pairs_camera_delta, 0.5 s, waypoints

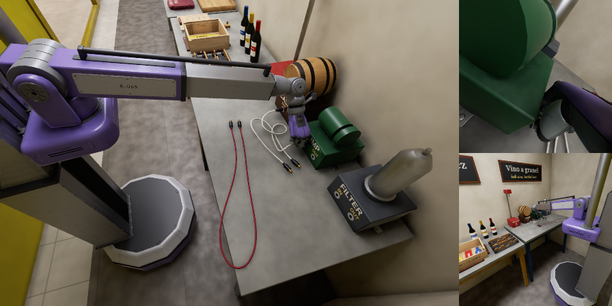R 290 -46 865, 5 54 84, 25 81 -53, 7, tips 13 39 120, 23 64 123, 5 59 123, -8 29 65, -17 31 57. Base. Camera 1522, 1 -59 -80

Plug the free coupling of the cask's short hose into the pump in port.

position x=+1 y=-1 z=-2 rotation rx=-6.2 ry=+1.1 rz=-2.4 grip=-7 thumb thumb_x=+10 thumb_y=+43 thumb_z=-32 index index_x=-4 index_y=-31 index_z=-12 middle middle_x=-1 middle_y=-25 middle_z=-15 ring ring_x=+0 ring_y=+0 ring_z=-1 little little_x=+0 little_y=+0 little_z=+2 | base forward=+1 left=+0 turn_left=+0.1
